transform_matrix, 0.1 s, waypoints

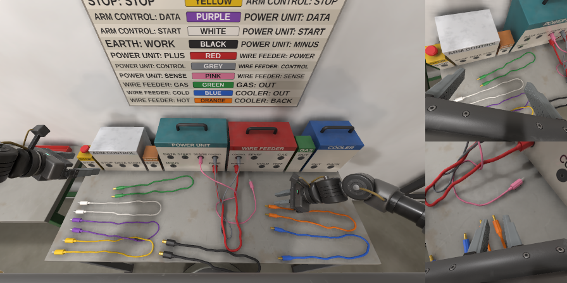R 412 -267 86, 18 56 -81, 96 -30 1, 26. L 440 415 315, 50 -28 -82, -48 -88 0, 110. Base. Head 0 51. Camera 126 0 820, 62 0 -78, 0 -100 0
right matrix: 0.233 0.955 0.182 0.412 0.773 -0.296 0.562 -0.267 0.590 0.009 -0.807 0.086; gripper: 0.026
left matrix: 0.719 -0.481 0.501 0.440 -0.395 -0.877 -0.275 0.415 0.572 0.000 -0.820 0.315; gripper: 0.110
base: 0.000 0.000 0.000
head: -0.001 0.897

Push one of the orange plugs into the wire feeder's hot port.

right matrix: 0.142 0.986 0.086 0.407 0.853 -0.166 0.495 -0.275 0.502 0.003 -0.865 0.072
left matrix: 0.720 -0.482 0.499 0.439 -0.398 -0.876 -0.273 0.416 0.569 -0.002 -0.822 0.315
head: -0.001 0.885
